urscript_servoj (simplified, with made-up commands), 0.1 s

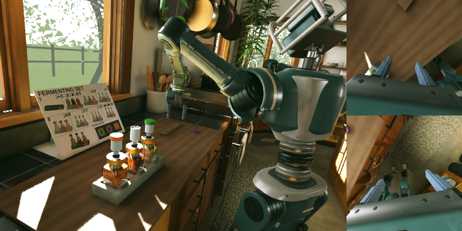R joints 103 55 -86 122 -75 99 -111, 364 -202 254, 0 0 -100, 0 -100 0, 110. L joints -37 132 25 113 -64 61 18, 410 299 180, -1 0 -100, -36 -93 0, 62. Torso joints 501. Base. Camera -475 766 476, 85 -44 -28, -42 -90 11
right: servoj([1.8016, 0.9571, -1.4962, 2.1352, -1.3160, 1.7203, -1.9383])
right: rq_move(0)
left: servoj([-0.6435, 2.3097, 0.4285, 1.9768, -1.1180, 1.0628, 0.3064])
left: rq_move(111)
set_torso([0.501])
set_base([0.000, 0.000, 0.0000])

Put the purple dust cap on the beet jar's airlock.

right: servoj([1.7990, 0.9574, -1.4975, 2.1364, -1.3181, 1.7174, -1.9381])
left: servoj([-0.8596, 2.4301, 0.5977, 1.8656, -1.1322, 1.0230, 0.3956])
set_torso([0.503])
